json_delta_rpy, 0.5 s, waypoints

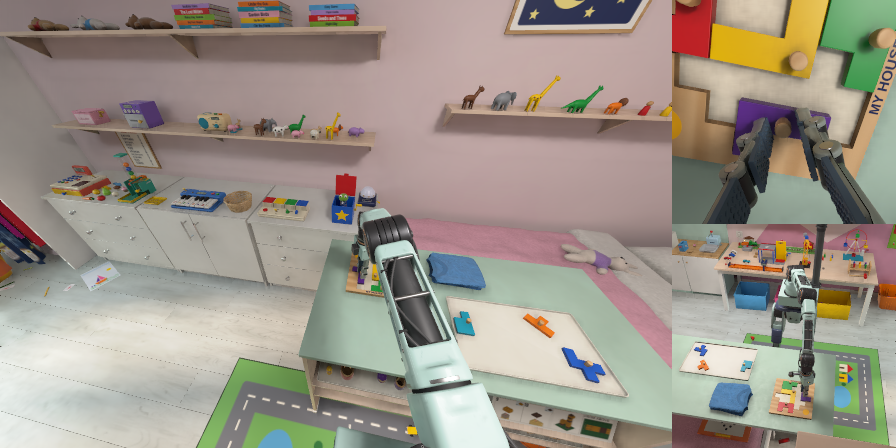R 670 151 41, 0 0 -100, -90 -45 0, 26. Base. Camera 5 150 811, 78 14 -61, 17 -98 0

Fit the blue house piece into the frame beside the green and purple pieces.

{"arm": {"position": {"x": -0.4, "y": -4.1, "z": 21.8}, "rotation": {"roll": 0.2, "pitch": -0.2, "yaw": 0.2}}, "base": {"forward": -0.5, "left": -0.7, "turn_left": 0.0}}
